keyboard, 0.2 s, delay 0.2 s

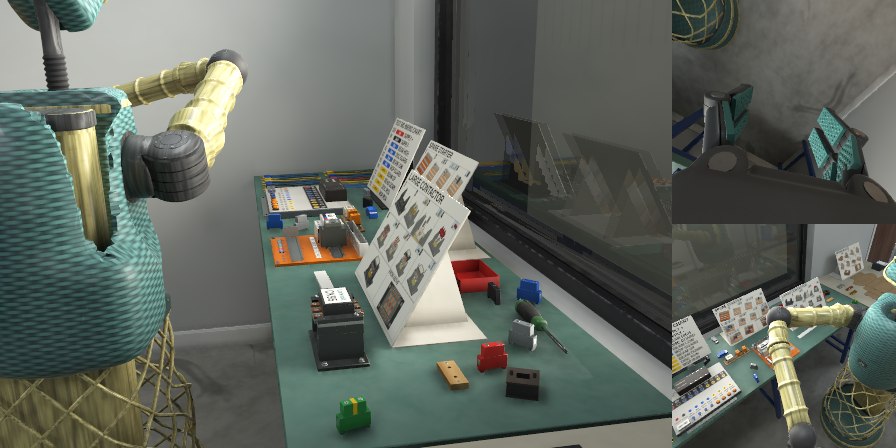R -743 382 2017, 0 100 0, -50 0 87, 84. Base. Camera 565, -1 27 96, 100 3 0

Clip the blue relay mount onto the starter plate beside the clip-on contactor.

B 40 0 -0.1
